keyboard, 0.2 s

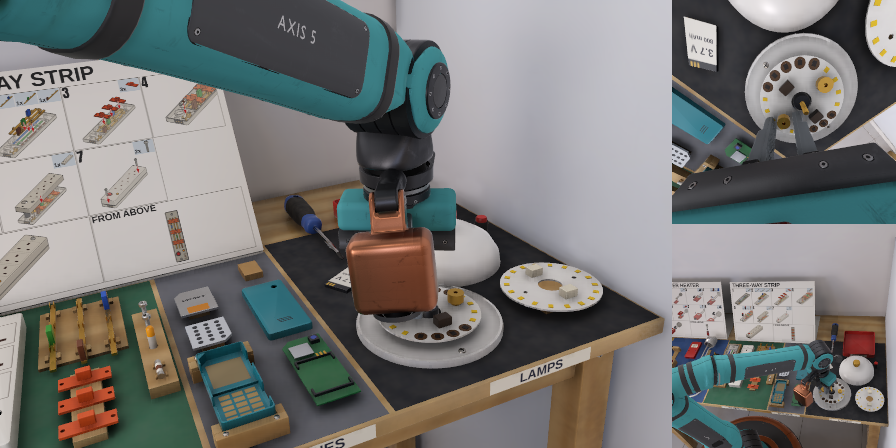R 44 334 556, 0 100 0, 99 0 -17, 24. Camera 369, -3 39 92, 100 7 0

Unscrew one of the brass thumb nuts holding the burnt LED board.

> a1 e2
